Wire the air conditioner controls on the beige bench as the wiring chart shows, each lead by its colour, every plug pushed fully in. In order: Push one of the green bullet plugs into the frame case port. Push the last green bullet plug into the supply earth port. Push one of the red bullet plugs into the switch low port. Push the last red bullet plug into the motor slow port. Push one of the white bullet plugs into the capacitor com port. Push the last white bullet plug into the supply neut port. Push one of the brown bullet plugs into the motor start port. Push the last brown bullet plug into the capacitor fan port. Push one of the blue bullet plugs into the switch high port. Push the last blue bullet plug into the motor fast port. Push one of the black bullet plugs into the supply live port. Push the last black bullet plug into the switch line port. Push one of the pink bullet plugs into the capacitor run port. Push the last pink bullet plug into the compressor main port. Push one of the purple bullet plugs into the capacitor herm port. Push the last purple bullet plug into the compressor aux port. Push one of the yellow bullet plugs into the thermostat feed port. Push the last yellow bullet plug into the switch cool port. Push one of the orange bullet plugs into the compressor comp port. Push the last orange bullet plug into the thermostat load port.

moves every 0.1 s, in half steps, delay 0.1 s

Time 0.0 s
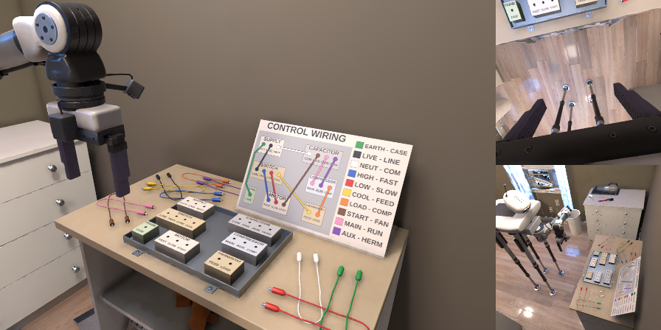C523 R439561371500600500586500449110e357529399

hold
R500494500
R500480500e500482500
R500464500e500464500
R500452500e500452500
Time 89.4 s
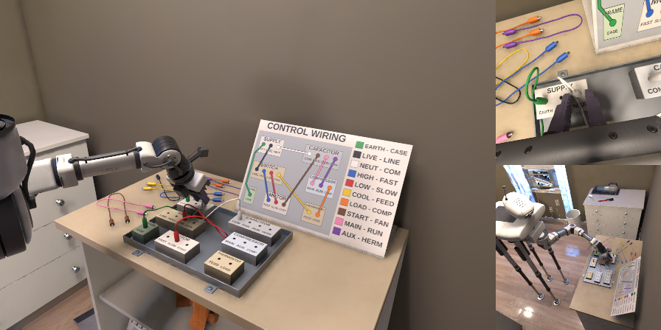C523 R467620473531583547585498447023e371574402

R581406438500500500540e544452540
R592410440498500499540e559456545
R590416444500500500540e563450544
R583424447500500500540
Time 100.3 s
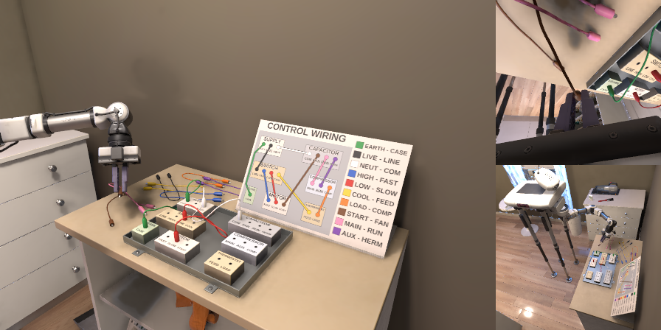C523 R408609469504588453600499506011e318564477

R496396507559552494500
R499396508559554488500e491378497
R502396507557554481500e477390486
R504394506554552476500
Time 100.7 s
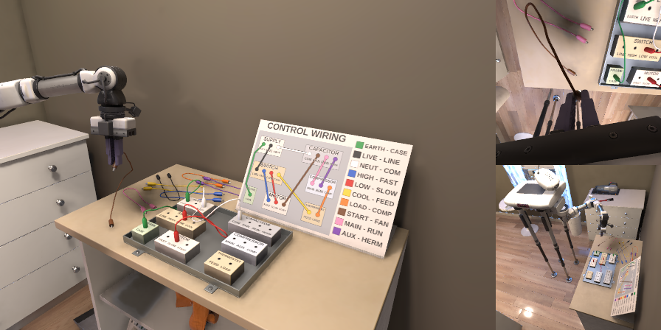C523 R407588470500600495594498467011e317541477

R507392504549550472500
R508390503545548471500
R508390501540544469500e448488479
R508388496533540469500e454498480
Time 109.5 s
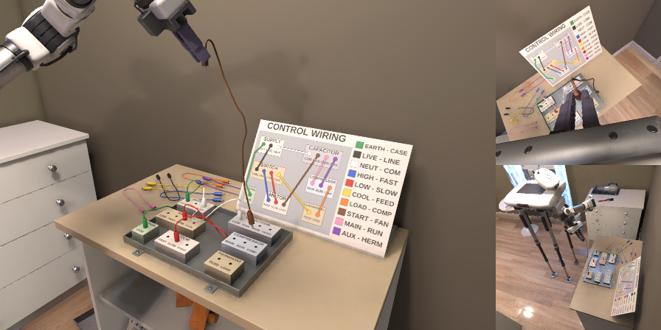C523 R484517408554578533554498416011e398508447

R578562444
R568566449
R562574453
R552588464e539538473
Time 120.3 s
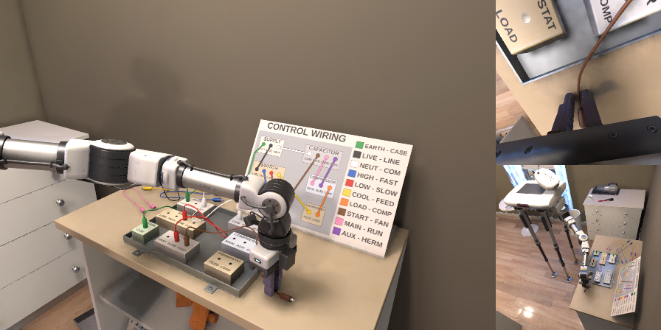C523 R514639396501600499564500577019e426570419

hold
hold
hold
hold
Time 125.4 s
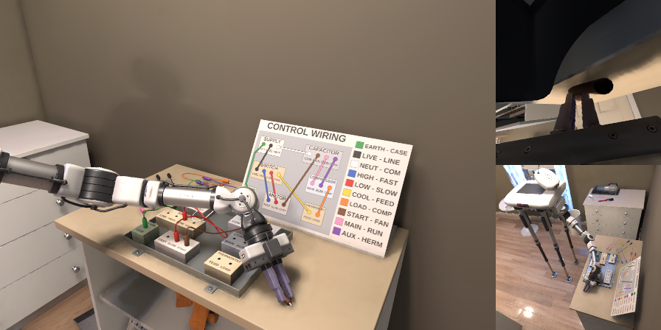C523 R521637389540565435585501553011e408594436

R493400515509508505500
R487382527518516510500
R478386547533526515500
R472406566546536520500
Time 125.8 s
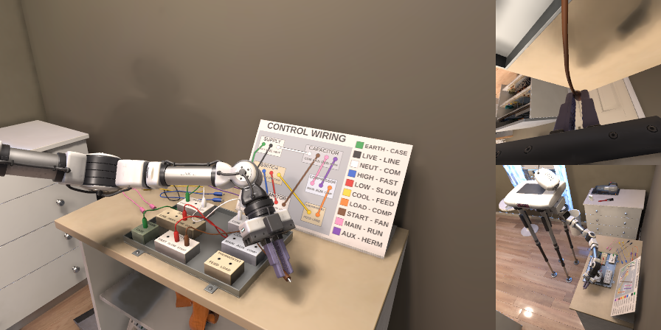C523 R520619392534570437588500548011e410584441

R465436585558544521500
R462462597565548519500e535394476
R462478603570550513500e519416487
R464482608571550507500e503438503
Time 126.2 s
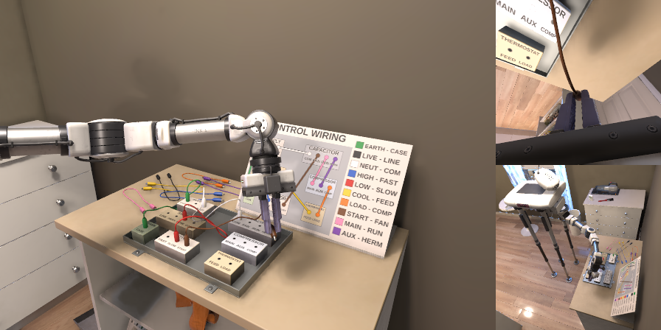C523 R512605411506595469599499516011e419558439

R469482608573550501500e489452522
R472482609573550495500e474458542
R476480606571550488500e457462560
R479482603567548482500e443466570
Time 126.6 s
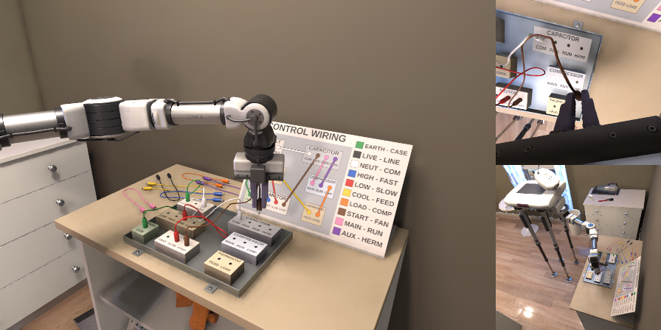C523 R506601433506598519598498479011e414549447

R482500593563546476500e434474571
R486524580554542476500
R491564552535528484500
R496590526515512492500e481542519
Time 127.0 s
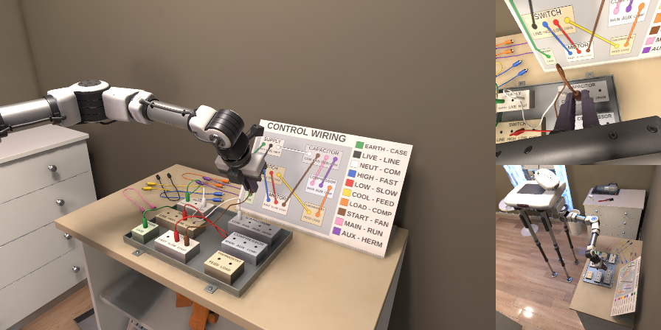C523 R503602449530582550587498451011e403546458

R499588510505504497500e497540503
R498562506
R497534501
hold
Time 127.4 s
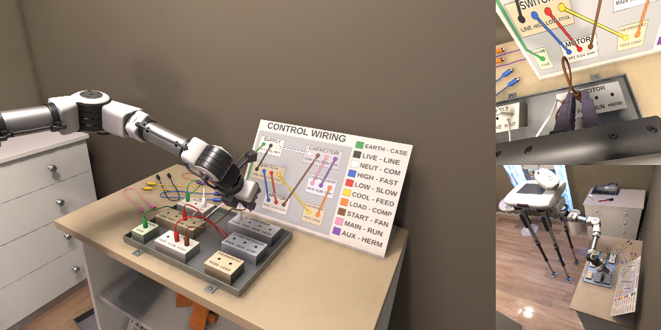C523 R502618453536577553584499446011e401553460

hold
hold
R500508500
R499516502
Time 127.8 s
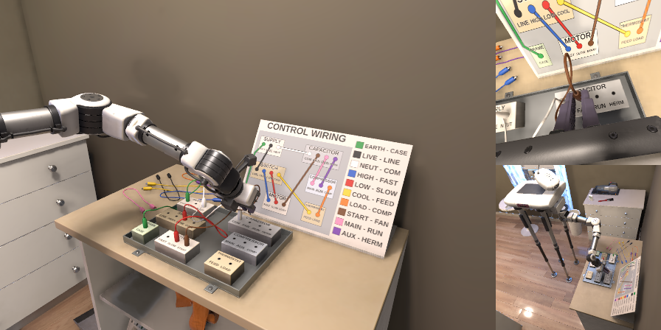C523 R502620453535577553584498446011e401555460

R500524500
R500524500
R500520500
R500516500
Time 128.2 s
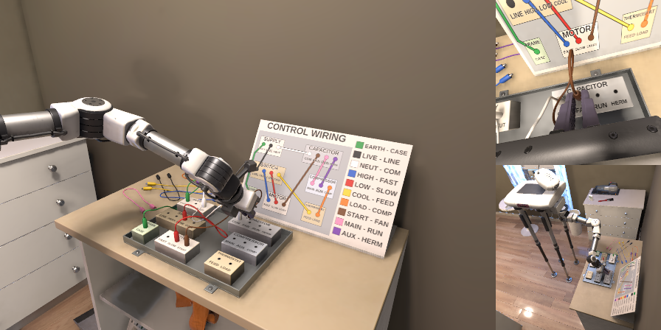C523 R502625453535577553584498446011e402558459

R500514500
R500512500
R501510498e503498497
hold
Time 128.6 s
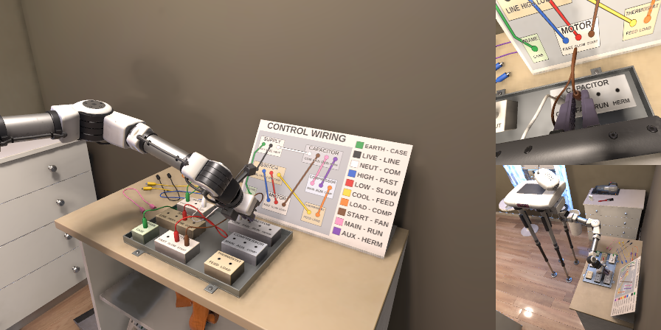C523 R502626453535577554584498446011e402559459

hold
hold
R500514500
R500522500
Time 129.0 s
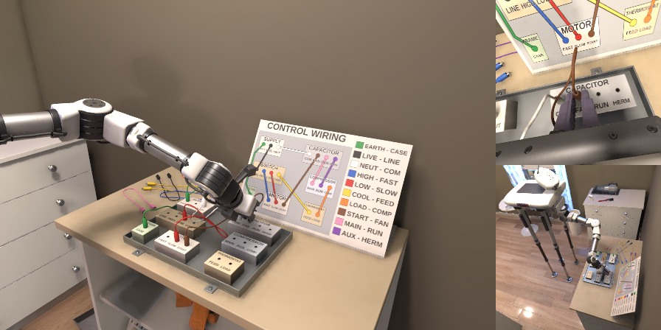C523 R502626453535576554584499447011e402558459

R500528500
R501534498
hold
R501526498
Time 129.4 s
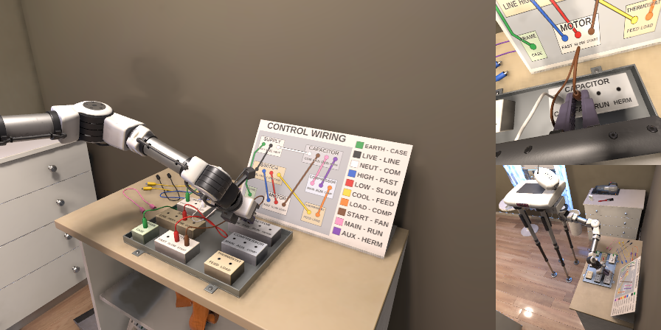C523 R502628453536575555585498447011e402560458

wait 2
R502514501497500501500
R502504501500500500512
R502500501
hold
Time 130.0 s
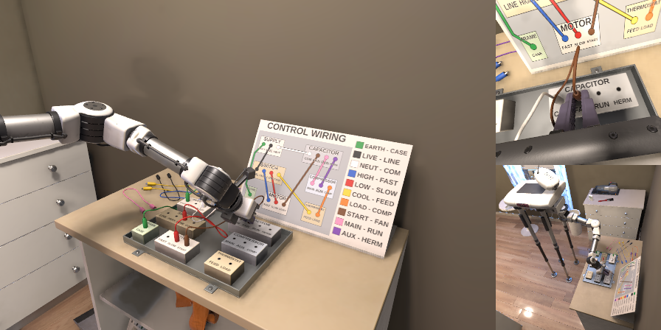C523 R502628453536575555585499447020e402560458

hold
R499496497
R490478486e496484505
R482454477e490468511
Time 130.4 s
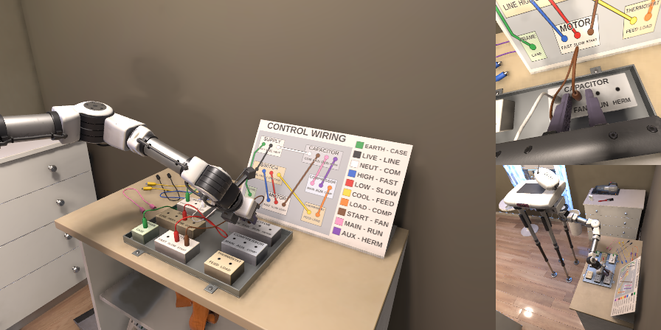C523 R502628453536575555585498447023e402560459

R477418480497504501500e483448520
R478390491495506503540e471436524
R478376510492508506540e461430527
R475382525489512509540e449440532
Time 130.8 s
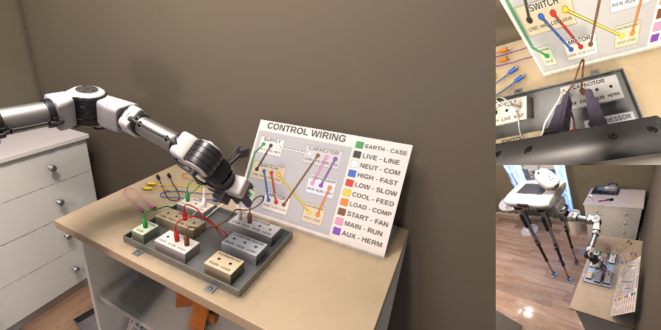C523 R497609450537577552583498444023e398550462

R458406549482524515540e424454544
R441432571477534520540e407472551
R427464587472540527540e401492550
R421490594473542531534e413506539
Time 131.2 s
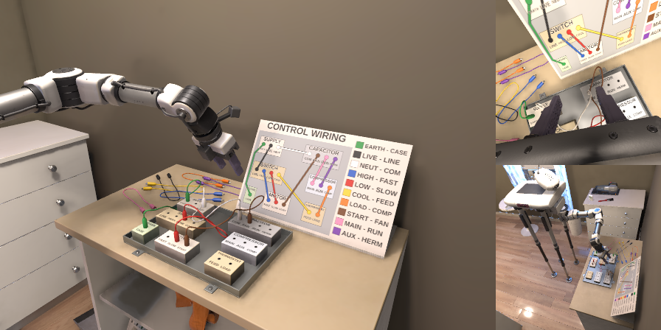C523 R485590464535589531568499427071e379540473

R419508598474544534500e432514528
R417516597478544535500e452512518
R418530595482544536500
R421548592484542535500
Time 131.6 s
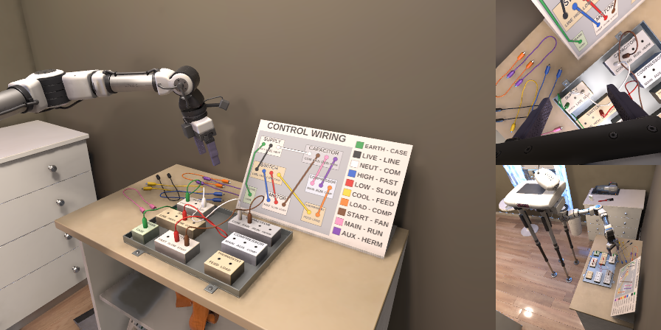C523 R468593484518598507542499409090e368543477

R426570585487538534500
R432584579491534533500e511530497
R438590574496532530500e520530496
R440592573497530528500e525530494
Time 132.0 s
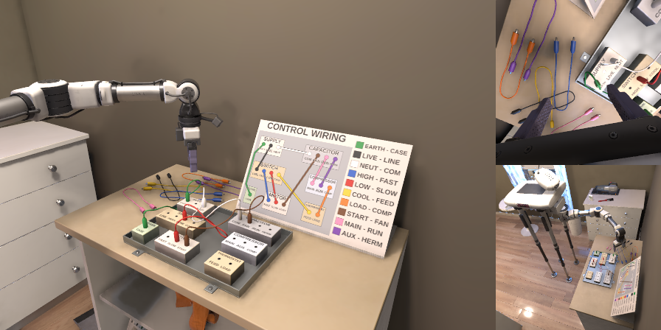C523 R454610501496600498518499402090e369550477

R444590566499528527500
R450580561500526525500
R462558546502520520500
R472540533502514513500
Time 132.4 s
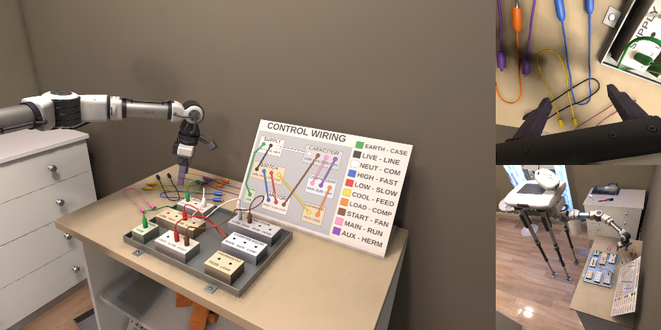C523 R443627513478598499500499400090e375557475

R488520517502508507500
hold
hold
R500500500
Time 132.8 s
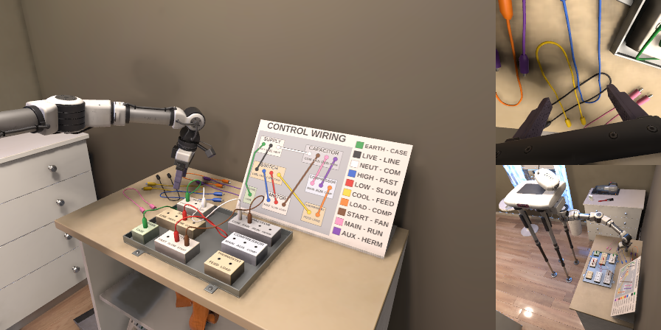C523 R442629515475597500496499400090e377558474

R500496500500502500460
R504472499501512503460
R508446501503526505460
R515440499503548509500e511456497
R522452499504568514460
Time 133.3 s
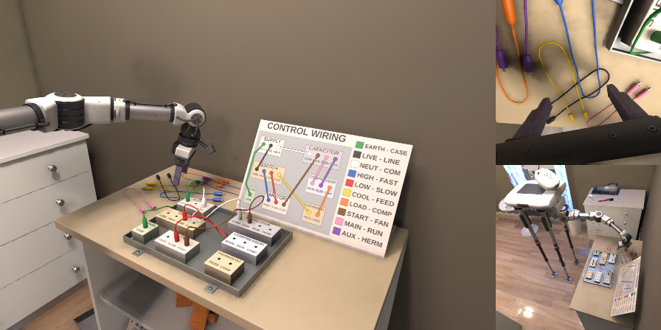C523 R443622516473596505483500401079e378553474

R527472501508580515464
R528490503510582516500
R528498503510580514500e494480500
R531498502513580511500e490476505
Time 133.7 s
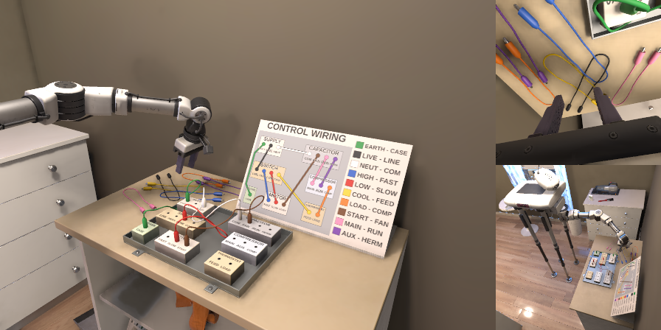C523 R448617516472592527432501426036e379548474

R534498501516582509500e474478508
R535500501516582508500e467480510
R536500499515580505500e463476511
R536498499516580501500
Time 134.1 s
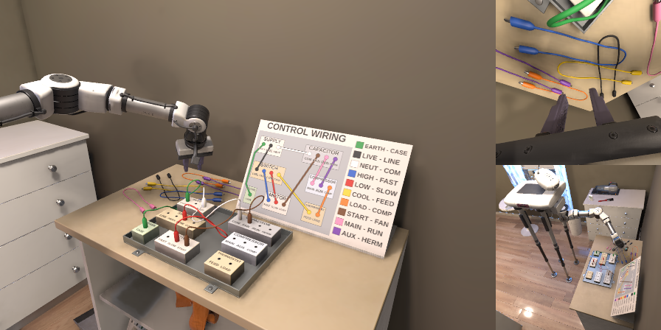C523 R455617516487587547405501470036e375545475

R539498496517582499500
R540500494518582497500
R540500492517582493500e445490513
R539500490514582490500
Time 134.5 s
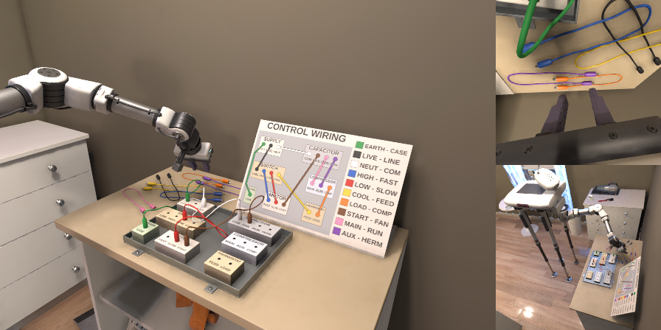C523 R464616515523579557407501536036e363541478

R540502488512580489500
R540508488513580487500
R536524487509576486500
R530536485506570487500e493504502
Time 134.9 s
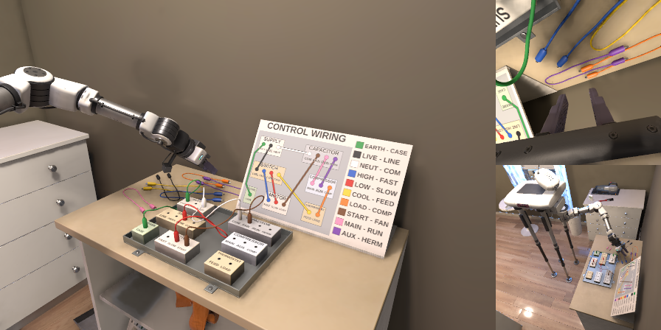C523 R472617512558570541442501581036e353543480

R525538489504554489500e516490497
R517532493503536491500e534476492
R509520499500518494500e525482494
Re509492497
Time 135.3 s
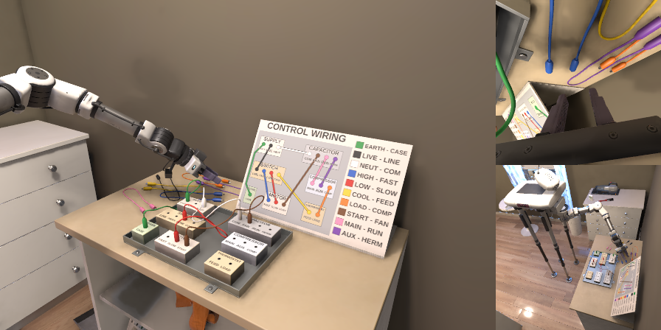C523 R476625509574565520473501596036e358540479

hold
hold
R501520492499508502500e555452480
R501520503501512498500
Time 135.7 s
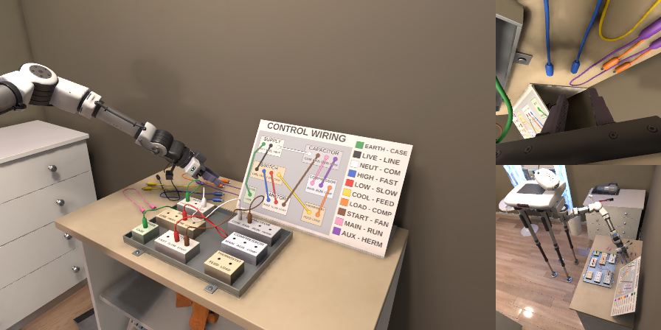C523 R477625510574564519474502597036e358540479

R503512511503514497500e568456472
R497526508501516498500e538500487
R497542501500520500500e522530499
R497546501499516502500e506542506
